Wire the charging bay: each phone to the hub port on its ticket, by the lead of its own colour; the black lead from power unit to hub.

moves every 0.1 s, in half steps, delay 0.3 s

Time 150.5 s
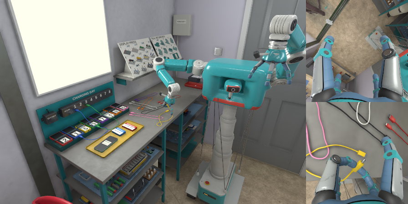C525 R527672587483590540592500540005t500491610i575500622m500509610r424500622e510594626 L623568441500600500416500555126t500573623i573500623m500427623r427500623e671547484

B508500501
B517500501
L496500495 B527500501
B536500501
B543500502
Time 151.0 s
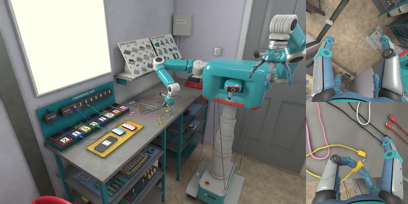C525 R526672587483590540592500539005t500491610i575500622m500509610r424500622e509594625 L623567440500600500416500555126t500573623i573500623m500427623r427500623e671547482

B550500502
B556500501
B561500501
B564500501
B568500501
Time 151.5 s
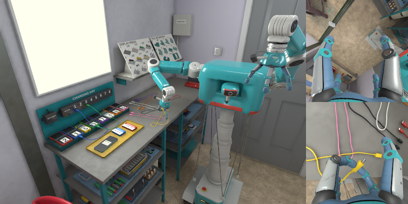C525 R515672568483590540592500539005t500491610i575500622m500509610r424500622e498594607 L611567422500600500416500555126t500573623i573500623m500427623r427500623e659547465

B568501501
B568501501
B565501499
B562501498
B558500498
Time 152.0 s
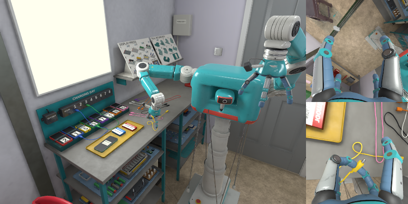C525 R495672537483590540592499540005t500491610i575500622m500509610r424500622e478594576 L592568391500600500416500554126t500573623i573500623m500427623r427500623e640547435

B552500498
B546500498
B539500498
B530500499
B520500499
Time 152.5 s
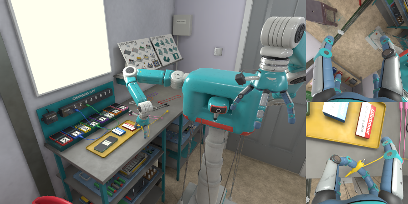C525 R477672509483590540592499540005t500491610i575500622m500509610r424500622e460594548 L574568363500600501416500554126t500573623i573500623m500427623r427500623e622547407

B510500499
hold
hold
hold
hold
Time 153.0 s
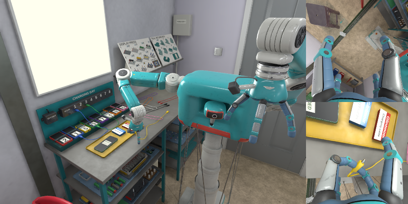C525 R469672497483590540592499540005t500491610i575500622m500509610r424500622e452594537 L566568351500600501416500554126t500573623i573500623m500427623r427500623e615547395

R490498485500496500500 L500498500 B500500500
R477496470500492500500
R463496450500486500500
R451496437500480500500
R442496439498478501500
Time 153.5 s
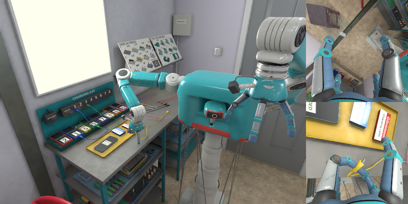C525 R468672496483590540591499541005t500491610i575500622m500509610r424500622e452594536 L566568351500600500416500554126t500573623i573500623m500427623r427500623e614547395

R435498455498478501500
R428496490498476501500
R424496525500476500500
R418498552500476500500
R416498562498476501500
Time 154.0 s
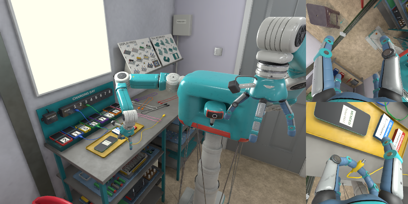C525 R454672482476590536583500556005t500491610i575500622m500509610r424500622e451596528 L566568351500600500416500554126t500573623i573500623m500427623r427500623e615547395

R412496557498476501500
R409494547500476500500
R405494534500478500500
R409496526500480500500e505488512
R422498522498484501500
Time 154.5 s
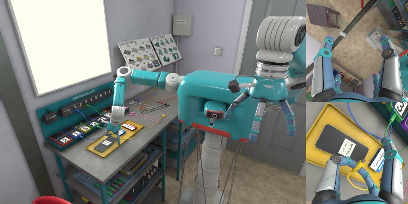C525 R431672493468590529568500574005t500491610i575500622m500509610r424500622e454591541 L566567352500600500416500554126t500573623i573500623m500427623r427500623e614547395

R438502519498490501500
R459506517
R476504512500498500500
R491500508
R498498504
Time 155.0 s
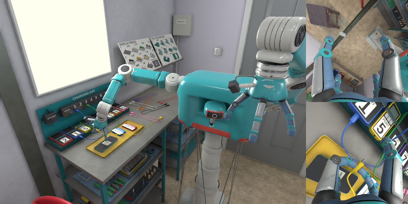C525 R408672500464590524555500584005t500491610i575500622m500509610r424500622e455589545 L566567352500600500416500554126t500573623i573500623m500427623r427500623e615547395

hold
hold
hold
Ri511500494r491500495
Rr489500494
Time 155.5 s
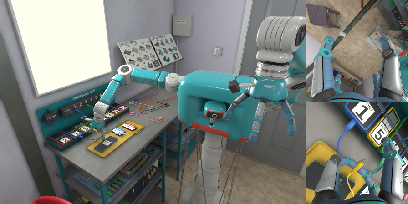C525 R404673502464590523554500584005t500491610i575500622m500509610r424500622e454590545 L566567352500600500416500554126t500573623i573500623m500427623r427500623e615547395

Ri511500493r489500493
Ri511500493r490500493
Ri511500492r491500493
Ri510500492r491500493
Rr492500493
